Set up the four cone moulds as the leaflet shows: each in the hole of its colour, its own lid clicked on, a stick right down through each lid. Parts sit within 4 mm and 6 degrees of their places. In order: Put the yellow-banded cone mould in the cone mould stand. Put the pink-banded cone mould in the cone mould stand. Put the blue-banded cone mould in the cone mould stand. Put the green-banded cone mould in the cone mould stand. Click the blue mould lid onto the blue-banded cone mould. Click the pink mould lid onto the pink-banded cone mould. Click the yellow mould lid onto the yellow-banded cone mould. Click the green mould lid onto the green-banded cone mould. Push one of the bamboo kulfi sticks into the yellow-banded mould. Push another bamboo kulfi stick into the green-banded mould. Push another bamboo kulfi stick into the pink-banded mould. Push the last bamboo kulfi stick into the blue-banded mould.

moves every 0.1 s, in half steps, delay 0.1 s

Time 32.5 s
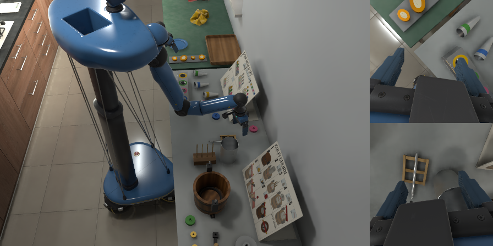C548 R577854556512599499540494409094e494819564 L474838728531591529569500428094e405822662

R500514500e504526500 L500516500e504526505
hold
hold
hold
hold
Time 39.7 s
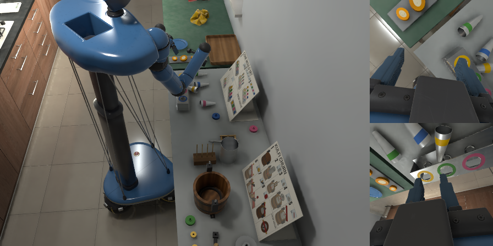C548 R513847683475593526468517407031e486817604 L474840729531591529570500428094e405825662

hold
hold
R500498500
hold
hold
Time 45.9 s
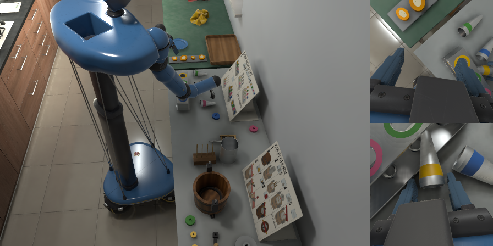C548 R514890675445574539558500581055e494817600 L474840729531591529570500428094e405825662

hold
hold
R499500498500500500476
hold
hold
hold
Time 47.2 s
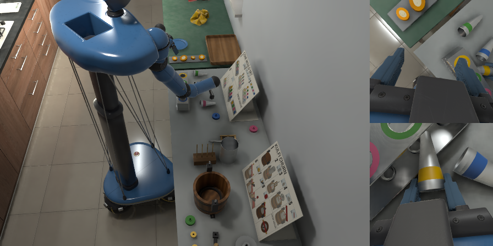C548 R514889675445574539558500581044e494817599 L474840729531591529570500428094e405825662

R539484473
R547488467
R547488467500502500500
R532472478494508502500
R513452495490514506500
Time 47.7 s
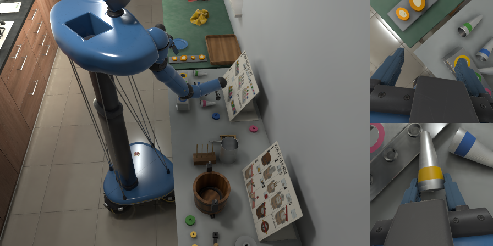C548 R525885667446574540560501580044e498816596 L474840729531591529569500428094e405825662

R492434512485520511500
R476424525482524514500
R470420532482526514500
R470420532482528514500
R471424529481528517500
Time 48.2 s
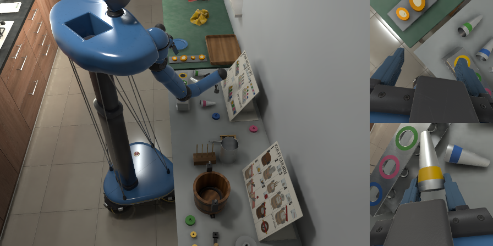C548 R521866672447575540575519564044e493819596 L474840729531591529570500428094e405825662

R472430527481528517500
R476438525482528514500
R479448522482526514500
R482458520481526517500
R484466518481528517500
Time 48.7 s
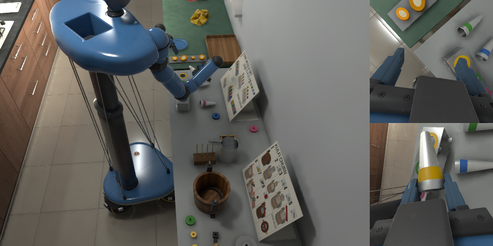C548 R515849679447575540584540537044e491818599 L474840729531591529570500428094e405825662

R486476514483528516500
R488484512482528514500
R491492510482528514500
R493496509483528516500
R492500508483526516500
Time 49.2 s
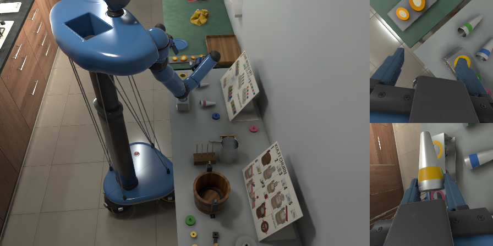C548 R511844683447574542583556505044e491818600 L474840729531591529570500428094e405825662

R492500508482526514500
R492500508482528514500
R492498508483528516500
R492498508483526516500
R492500508481526517500
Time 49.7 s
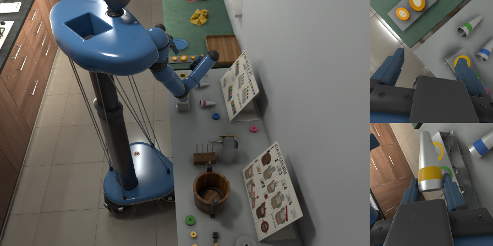C548 R509844685447574543571566474044e490818600 L474840729531591529570500428094e405825662

R492500508481528517500
R492498508482528514500
R492498508482526514500
R492500508483526516500
R492500508483528516500
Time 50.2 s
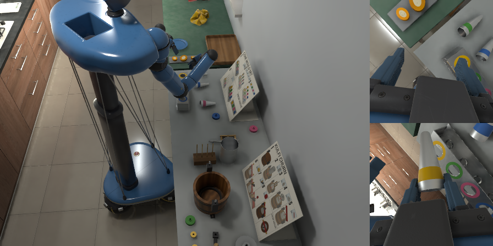C548 R507844687447573543550568446044e489818601 L474840729531591529570500428094e405825662

R492498508481528517500
R492498508481526517500
R494500507483526516500
R494500507483526516500
R492498506484526518500
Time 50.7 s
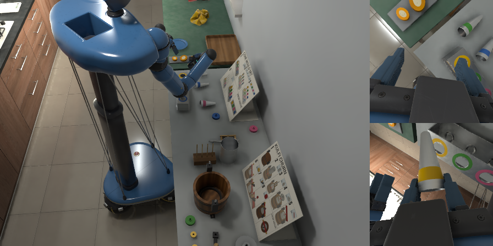C548 R505844690447573544522562424044e489818602 L474840729531591529570500428094e405825662

R490498508484528518500
R490498508483528516500
R490498508481526517500
R489500511481526517500
R486500514483526516500
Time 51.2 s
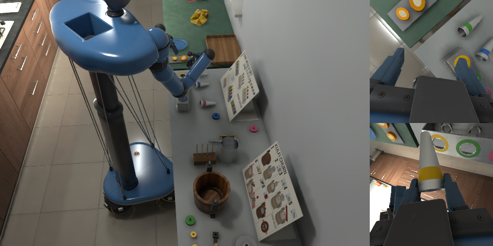C548 R503844692447572545491548413044e488818602 L474840729531591529570500428094e405825662

R484498518484526518500
R480498519482526518500
R479498522482526518500
R478498524484526518500
R476498525484526518500
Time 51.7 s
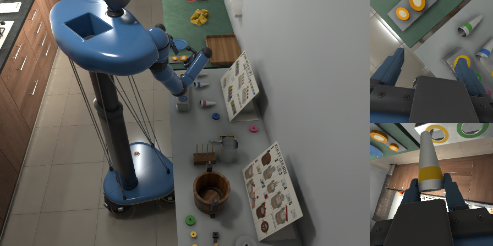C548 R498844698446570546462529412044e486817605 L474840729531591529570500428094e405825662

R473500524481526517500
R474504526481524517500
R480514519484524518500
R488526512486522514500
R493526505489514511500
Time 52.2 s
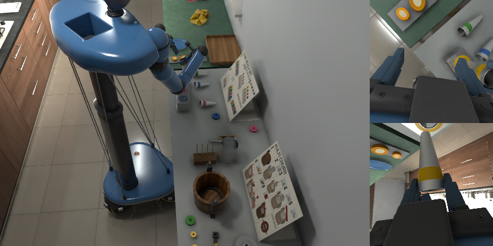C548 R492846704446569547439506421044e484816607 L474840729531591529570500428094e405825662

R499520503494508507500
R500510500
R500504500500502500500
R500500500
hold
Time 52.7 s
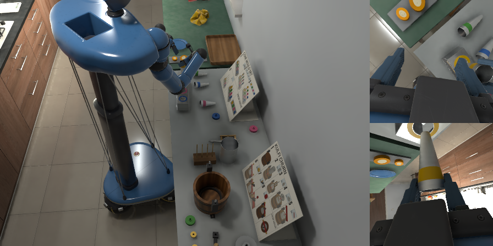C548 R491850705446569548434500425044e484816607 L474840729531591529570500428094e405825662

hold
R501508497498500501500
R501520497
R500536500
R500550500
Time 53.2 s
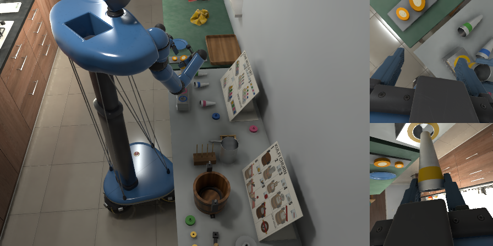C548 R491855704445569547434500425044e484816607 L474840729531591529570500428094e405825662

R500554500
R500552500
R500542500
R502530499
R502522499
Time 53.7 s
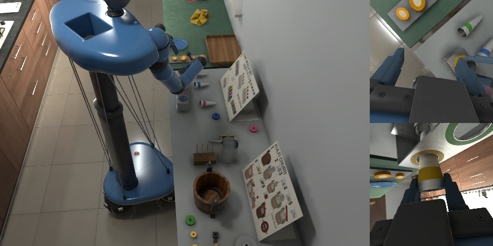C548 R491868704445569547434499425044e485816608 L474840729531591529570500428094e405825662

R500516500499500498514
R499508498
R500502500500500500500
hold
hold
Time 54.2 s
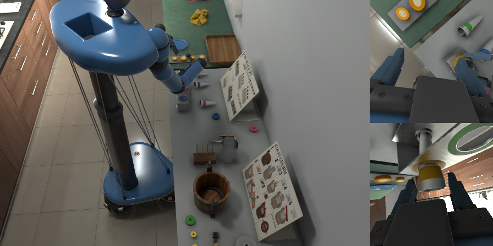C548 R491870705445569547434500425058e485816608 L474840729531591529570500428094e405825662

hold
R503488497
R505474491500500500505
R512456482498498496500
R519446473499494492500
R521462457496488484500
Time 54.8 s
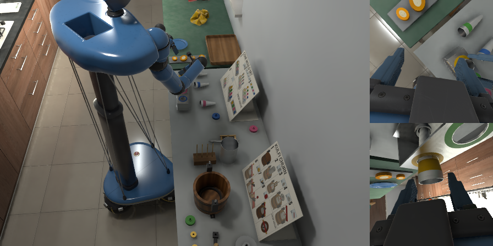C548 R494863702447571546435501424058e485817605 L474840729531591529570500428094e405825663

R523488445492484475500
R523500441490480472500
R523504441490480472500
R523504441492480471500
R522506439492480471500
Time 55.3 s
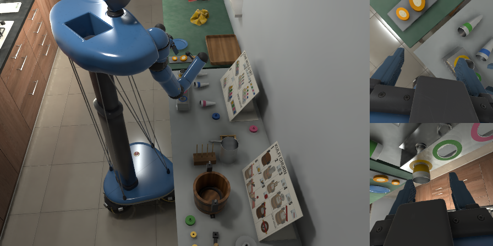C548 R500860686459585533449509414063e482821599 L474840729531591529569500428094e405825662

R522504439490480472500
R523504441490480472500
R524504442490480472500
R524504442490480472500
R523506445490480472500
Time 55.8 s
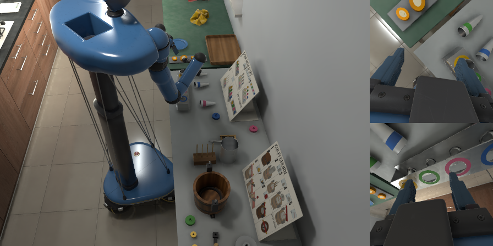C548 R507861670479596520469513406063e477824592 L474840729531591529569500428094e405825662

R523510445490480472500
R522516448492480471500
R521520452492480471500
R522524454490482472500
R521526457490482472500
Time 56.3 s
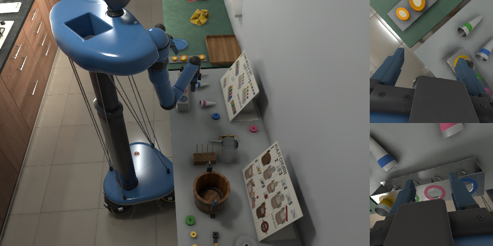C548 R513865656503599510491511401063e471827582 L474840729531591529570500428094e405825662

R519528457492480471500
R520528459492480471500
R520530466493484473500
R521532472494486476500
R515530485496490484500
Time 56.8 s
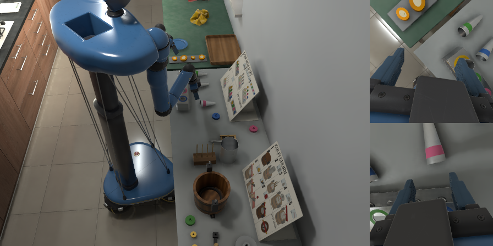C548 R518873645528596505510503401063e464828571 L474840729531591529570500428094e405825662

R511524495496494491500
R506514500
R502504499499498498500
R500500500
hold
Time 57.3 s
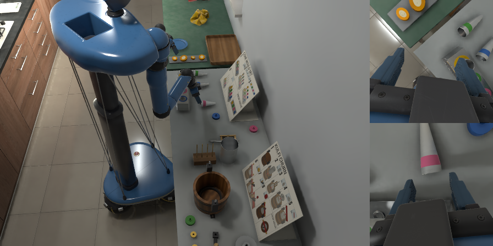C548 R521877644534594505515500401063e464828570 L474840729531591529570500428094e405825662

R500500500
R503506501501500497500
R505514502503502492500
R507526501505502485500
R512536502503500481500
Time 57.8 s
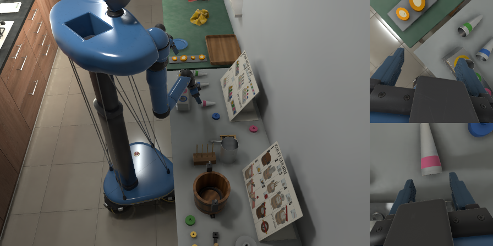C548 R521880644538592506514500401063e463828569 L474840729531591529570500428094e405825662

R518540501503500486500
R520540502501500493500
R518534501500500496500
R512524502
R505512502
